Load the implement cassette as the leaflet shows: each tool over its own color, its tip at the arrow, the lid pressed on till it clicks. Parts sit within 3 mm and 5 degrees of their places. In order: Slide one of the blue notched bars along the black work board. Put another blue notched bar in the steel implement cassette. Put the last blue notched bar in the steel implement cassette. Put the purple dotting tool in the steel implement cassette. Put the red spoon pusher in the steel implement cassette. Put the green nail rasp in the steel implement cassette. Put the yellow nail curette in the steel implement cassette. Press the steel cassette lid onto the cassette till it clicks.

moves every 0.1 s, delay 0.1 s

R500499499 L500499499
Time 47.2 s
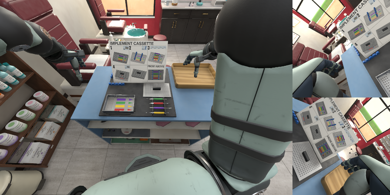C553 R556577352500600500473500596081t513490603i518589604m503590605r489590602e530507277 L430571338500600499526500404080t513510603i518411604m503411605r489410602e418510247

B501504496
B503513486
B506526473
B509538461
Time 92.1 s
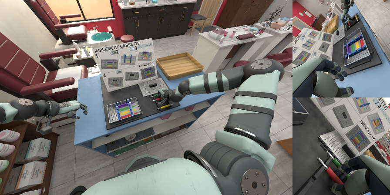C553 R527641353497599510467490594017t512524604i520555605m505554605r492534556e590550310 L419613305500600500437500423022t512478605i520443605m506443606r492466555e395523231

Rt500505500i500495500m500496500
Rt500505500i500494500
Rt500505500i500494500m500496500
Ri500494500m500495500
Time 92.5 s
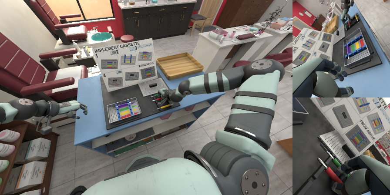C553 R527641353497599510467490594011t512528605i520551606m505551605r492534556e590550310 L419613305500600500437500423022t512478605i520443605m506443606r492466555e395523231

Rt500502499i500498499m500499500
Rt501507498i499497498m500498499r500500498
hold
R500498499t501508498i499496499m500497499r500500497
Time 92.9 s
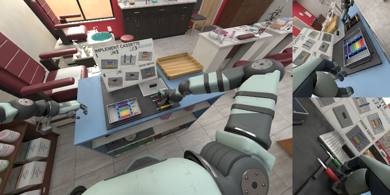C553 R527641353497599510467490594009t512528605i520549606m505550605r492534555e590550310 L419613305500600500437500423022t512478605i520443605m506443606r492466555e395523231

R500491499
R499482498
R496475496499500500500r500500498
R491472493498500499500
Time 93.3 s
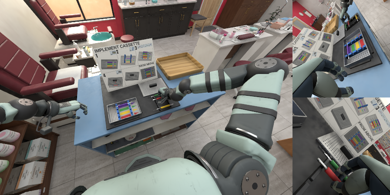C553 R527637353497599510467490594008t512529605i520549606m505550605r492534552e590548309 L419613305500600500437499423022t512478605i520443605m506443606r492466555e395523230

R478479486495499498500e476479504
R465488481493500497500r500501499e459480512
R459495477491500497500
R456498475491500497500
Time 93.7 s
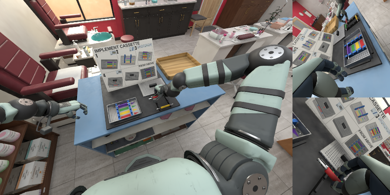C553 R520628349499600505466495594008t512529605i520549606m505550606r492534551e580539310 L419613306500600500437499423022t512478605i520443605m506443606r492466555e395523231

R456499475491500497500
R457499474491500497500
R457499474491499497500
R457500475491499497500
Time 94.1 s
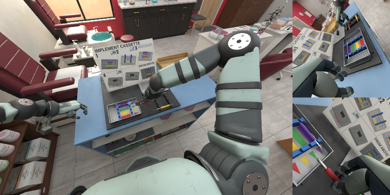C553 R499628336504599489467512594008t512529605i520549606m505550606r492535550e557533313 L419613305500600500437500423022t512478605i520443605m506443606r492466555e395523231

R457500476491500497500e457504499
R458500476491500497500
R462504477491500497500
R467508481493500498500
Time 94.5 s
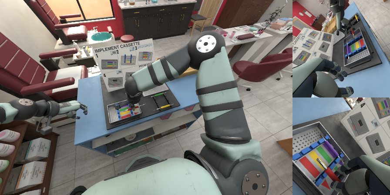C553 R479628325509596475467526591008t512529605i520549606m505550606r492535550e537534312 L419613305500600500437500423022t512478605i520443605m506443606r492466555e395523231

R480513488496499499500
R493515495
R500510498
hold
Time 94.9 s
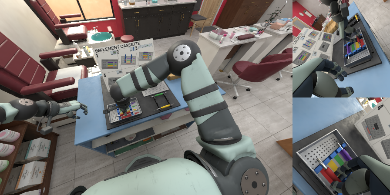C553 R469633319512594468467534588008t512529605i520549606m505550606r492535550e526538311 L420613306500600500437500423022t512478605i520443605m506443606r492466555e396523231

hold
hold
R501500500500501500500
R501501501499501500500
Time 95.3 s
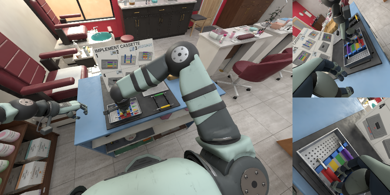C553 R469634319512594469467533588008t512529605i520549606m505550606r492535550e526539311 L419613305500600500437500423022t512478605i520443605m506443606r492466555e395523231

R502503503499502500500
R502504503
R501504501500501501500
R501505499
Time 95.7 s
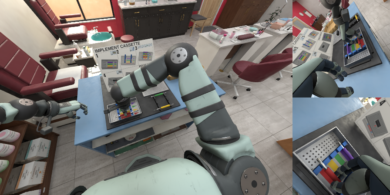C553 R469635320511594467469535589008t512529605i520549606m505550606r492535550e525540311 L419613306500600500437500423022t512478605i520443605m506443606r492466555e395523231

R501505498
R501505499
R501505500
R501505499
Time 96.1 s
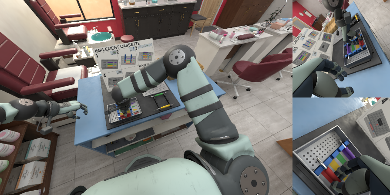C553 R469638320510594467470534589008t512529605i520549606m505550606r492535550e525542312 L419613305500600500437500423022t512478605i520443605m506443606r492466555e395523231

R502504499
R502502499
hold
R501500499
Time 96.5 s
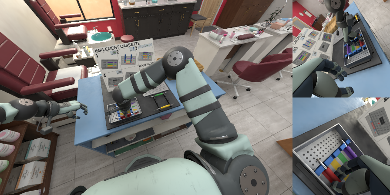C553 R469640320510594467470534589008t512529605i520549606m505550605r492535550e524543312 L419613305500600500437500423022t512478605i520443605m506443606r492466555e396523231

hold
hold
hold
Rt501504499i500498499m500498499
Rt500501500i500499500m500499500
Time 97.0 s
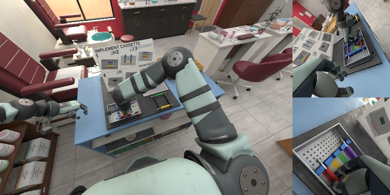C553 R469640320510594467470534589008t512529605i520549606m505550605r492535550e524543313 L419613305500600500437500423022t512478605i520443605m506443606r492466555e395523231

Rt500499500i500501500m500501500
hold
Rt500499500i500501500m500502500
Rt500499500i500502500
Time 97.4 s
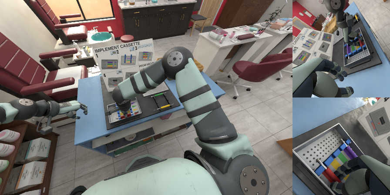C553 R469640320510594467470534589011t512527605i520550606m505551606r492535550e524543313 L419613305500600500437500423022t512478605i520443605m506443606r492466555e395523231

Rt500497500i500503500m500503500
Rt500498500m500502500
Rt500499500m500501500r500500502
Rr500499503
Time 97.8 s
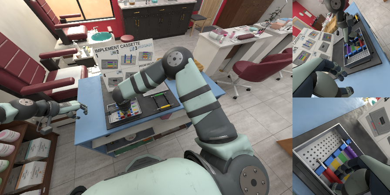C553 R469640320510594467470534589016t512525605i520553606m506553606r492535550e524543313 L419613305500600500437500423022t512478605i520443605m506443606r492466555e395523231

R501498500
R501496500
R501492499t500501500r500500501
R502485499r500500502
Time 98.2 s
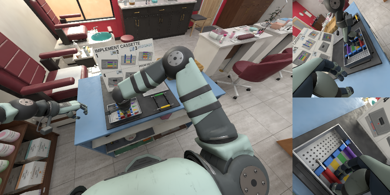C553 R469639320510594467469534589016t512525605i520553606m506553606r492534553e525543312 L419613305500600500437500423022t512478605i520443605m506443606r492466555e395523231

R504479501500496500500i500499500m500499500
R509476504500487500500
R515478509500478500500r500500501e526488502
R521486513500470500500e532494506
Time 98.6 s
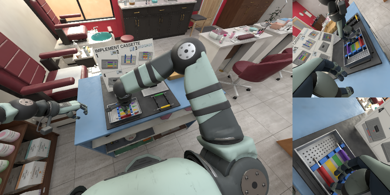C553 R472630322515594469458534584014t512526605i520553606m506553606r492534555e529537311 L420613306500600500437500423022t512478605i520443605m506443606r492466555e396523231

R524494514501464501500
R525498515501462501500
R525499515500462501500
R524499514500462501500
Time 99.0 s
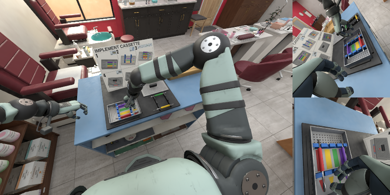C553 R482628329528594482420533550014t512526605i520552606m506552606r492534555e543535313 L419613305500600500437500423022t512478605i520443605m506443606r492466555e395523231

R525499514501462501500
R526500515501462501500
R526500515500462501500
R526500514500462501500e508504502
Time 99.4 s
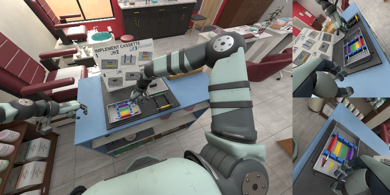C553 R493628336532595500405532498014t512526605i520552606m506552606r492534555e553535314 L419613305500600500437500423022t512478605i520443605m506443606r492466555e395523231

R526499514500462501500
R527500514499462501500
R526499515499462501500
R526499515500462501500
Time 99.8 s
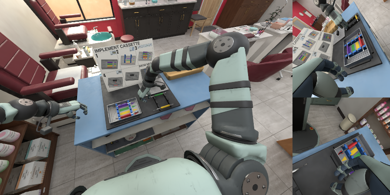C553 R504628343526595516421530446014t512526605i520552606m506552606r492534555e555535314 L419613305500600500437500423022t512478605i520443605m506443606r492466555e395523230

R526499515500462501500
R527500515500463501500
R527500516499463501500
R527500516499462500500
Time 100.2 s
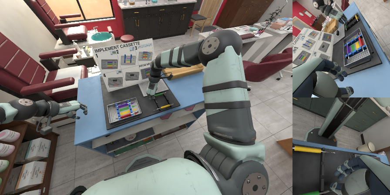C553 R515628351511596527464529411014t512526605i520552606m506552606r492534555e549533313 L419613305500600500437500423022t512478605i520443605m506443606r492466555e395523230

R526500515500463500500e471501497
R526500515500464501500e470504497
R523501513500469500500e475508499
R517504509500477500500e482511502
